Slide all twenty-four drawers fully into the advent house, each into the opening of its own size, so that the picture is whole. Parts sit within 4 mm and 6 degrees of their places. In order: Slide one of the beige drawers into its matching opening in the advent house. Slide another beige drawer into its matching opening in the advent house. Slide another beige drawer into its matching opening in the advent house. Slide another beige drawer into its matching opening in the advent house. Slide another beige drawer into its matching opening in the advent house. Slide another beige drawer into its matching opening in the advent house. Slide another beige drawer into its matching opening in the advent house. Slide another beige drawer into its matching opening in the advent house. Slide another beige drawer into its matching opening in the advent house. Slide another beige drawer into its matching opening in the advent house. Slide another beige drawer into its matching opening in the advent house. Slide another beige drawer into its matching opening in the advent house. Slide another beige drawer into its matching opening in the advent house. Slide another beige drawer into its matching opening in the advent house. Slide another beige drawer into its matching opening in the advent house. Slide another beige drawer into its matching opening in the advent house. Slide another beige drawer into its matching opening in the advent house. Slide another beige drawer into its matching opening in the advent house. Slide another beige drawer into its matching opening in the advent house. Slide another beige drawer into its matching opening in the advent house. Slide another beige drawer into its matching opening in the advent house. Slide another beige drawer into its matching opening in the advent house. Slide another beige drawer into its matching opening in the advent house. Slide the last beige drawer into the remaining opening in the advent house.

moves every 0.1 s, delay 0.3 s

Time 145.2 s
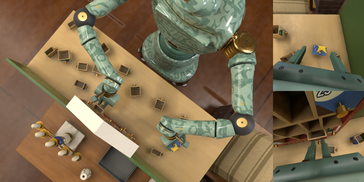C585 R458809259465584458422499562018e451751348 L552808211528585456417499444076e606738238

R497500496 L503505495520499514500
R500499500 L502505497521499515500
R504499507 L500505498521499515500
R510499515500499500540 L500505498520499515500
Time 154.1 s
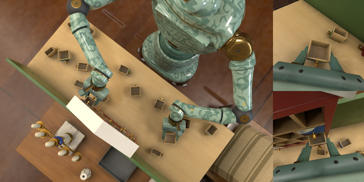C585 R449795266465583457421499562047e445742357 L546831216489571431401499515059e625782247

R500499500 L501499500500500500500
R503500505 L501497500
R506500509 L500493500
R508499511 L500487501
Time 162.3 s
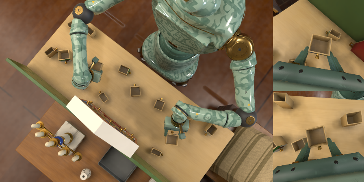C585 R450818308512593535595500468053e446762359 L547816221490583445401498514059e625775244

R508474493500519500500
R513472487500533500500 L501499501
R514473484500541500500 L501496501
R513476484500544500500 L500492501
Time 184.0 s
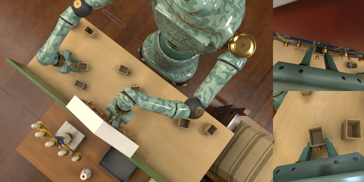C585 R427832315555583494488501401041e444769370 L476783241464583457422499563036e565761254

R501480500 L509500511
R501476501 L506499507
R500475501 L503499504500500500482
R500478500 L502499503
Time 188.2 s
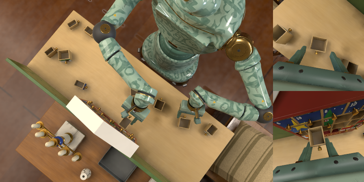C585 R492784242464582455421499562041e473733327 L566818243489589456402499521076e643770249

R494500494502500498500 L500508498501500500500
R494500493 L501512497
R494500492 L501515497
R492499490 L500517498
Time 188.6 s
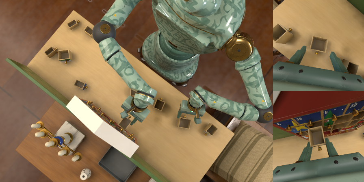C585 R491783242464582456421499562041e474733327 L567819243490589456402499520076e643770249

R491499489 L499516498
R491500489 L500513498
R493499491 L500508499
R496499495 L500504500
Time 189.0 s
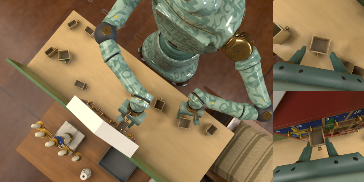C585 R488783237465583457421499562041e476736325 L566826242490590457402498520076e644773250

R498499498 L500502500
hold
R500499500
R500499500500500500510 L500500501500500500460
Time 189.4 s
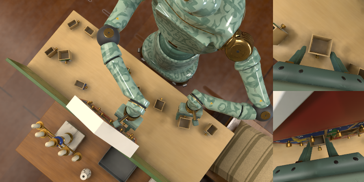C585 R485784234465583457421499562041e477737324 L566830241490590457402498520076e644774251

R501499500500500500507 L501500501500500500460
L501499500500500500460
R500500501 L500499500500500500490
R500500502 L500499500500500500490
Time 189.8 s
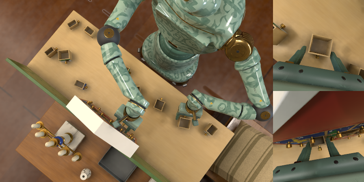C585 R485784234465583457421499562051e477737324 L566830241490590457402498520059e644774251

R503499505 L500497501500500500490
R507499509 L500493501
R510499513 L500486501
R510498514 L500480500
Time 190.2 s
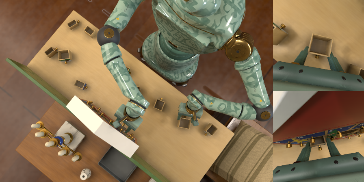C585 R485784234465583457421499562048e477737324 L566830241490590457402498520059e644774251

R506497509 L500476500
R502498503500500500470 L500475500
R501499501 L500478500
R501499501 L500483500
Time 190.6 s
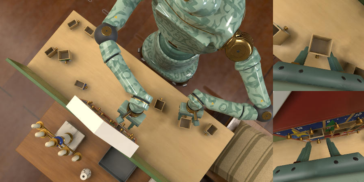C585 R489783238465583457421499562048e475735326 L566824241489590457402498520059e644772250

L500491501
L500497501
hold
hold
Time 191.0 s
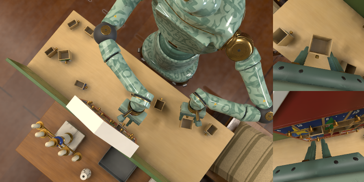C585 R489783239465583457421499562018e474734326 L566815241489590457402498520059e643768248

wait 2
R497499496
R493499491
R491500489
R491500489 L500499500
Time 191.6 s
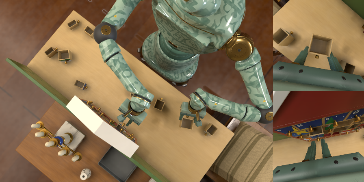C585 R489783239465583457421499562018e475735326 L566814241490590457402498520059e643768248

R492500491 L499497499
R494499494 L497494497
R497499497 L494489494
R500499500499500501500 L489486493
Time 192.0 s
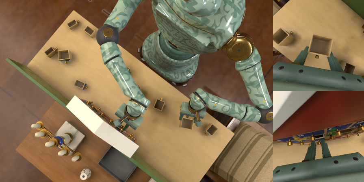C585 R485783234465583457421499562018e477737324 L566814241490590457402498520059e643768248

R505499507e496494503 L480486498500502500500
R510500516500500500534e491491507 L471488505500503500500
R509502532500497500500 L466490509499503501500
R506504547500494500500 L465491511499504501500
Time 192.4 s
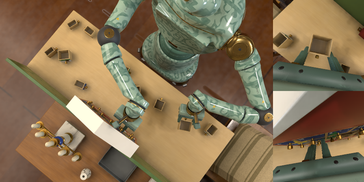C585 R485783233465583456421499562018e477737324 L562810238489590457402498521059e640767246

R496507557500490499500 L465490512500505500500
R487509559501487499500 L465491511500506500500
R484510559501484500500 L464492512500506500500
R483510558501482500500 L465492512500506500500
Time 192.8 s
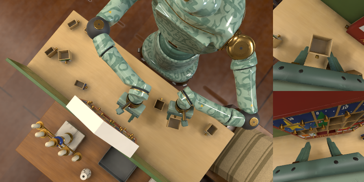C585 R488784249467582453417499556052e468733331 L547805242487590457404498526059e625768242

R483510557501480500500 L466492512500506501500
R482510557501478500500 L465492512500507501500e466502503
R481511556501477500500 L465493512500507500500e467503505
R480512556501476500500 L465494511500507500500e467502507
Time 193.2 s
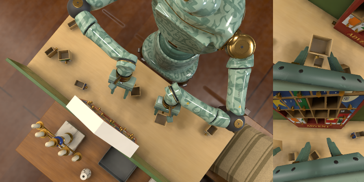C585 R480789278483582446405499530052e444738362 L530801248483590459407498536059e605767240

R479512554501476500500 L466494512500507501500e469502508
R479513553500476500500 L466494512500507501500e469502509
R477514553500476500500 L465494511500507500500e469502511
R475514553500476500500 L465495512500506500500e469502513
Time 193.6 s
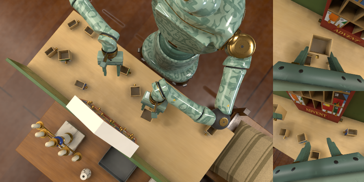C585 R473794300500583444400499499052e438745388 L516799253479590461411499545059e593767242

R473514552500476500500 L465496512499506501500
R471515552501477500500 L465496511499506501500
R469516551501478500500 L465496511500505501500
R468517551500479500500 L465496510500505501500
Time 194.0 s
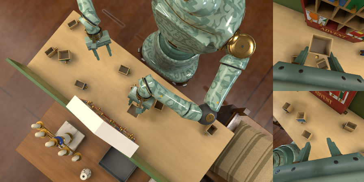C585 R463800323520583448407499463052e443748419 L500797258476590464415499553059e579768247

R467518551500481500500 L465496506500504501500
R466519551500483500500 L467496502500503501500
R467519548500486500500 L475498494
R470518544500489501500 L484499487499501501500
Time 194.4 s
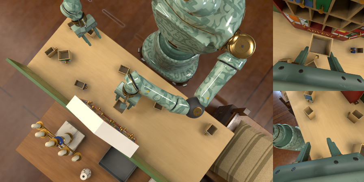C585 R450807345536583457424500435052e451748435 L484796263473590466420499560059e566768255

R480517530501493501500 L491499487
R489516515 L496499491
R495510506 L498499496500500500500
R499503502
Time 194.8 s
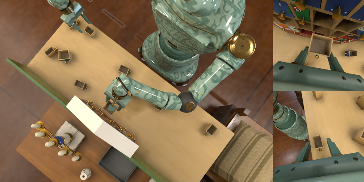C585 R437815365544583465438500422052e454748439 L474795260472590466422499562059e558766261

L501499500
hold
hold
hold
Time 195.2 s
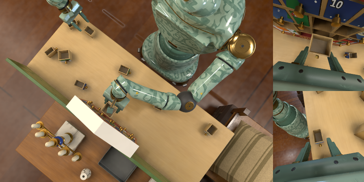C585 R436818368544583466439500421052e453748439 L473795259471590466422499562059e558766261

R501503500500499500500 L499500497
R502507499500498500500 L496500494
R503512498500498500500 L494499493
R504515498500498501500 L495499493
R504516498 L494499492
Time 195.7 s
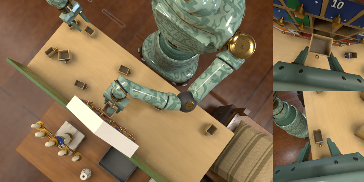C585 R436819368544583466439500421052e453748438 L473795258472590466422499562059e558766261

R503515498 L494499491
R501511499 L494499492
R501508500 L495499493
R501504500 L497499496
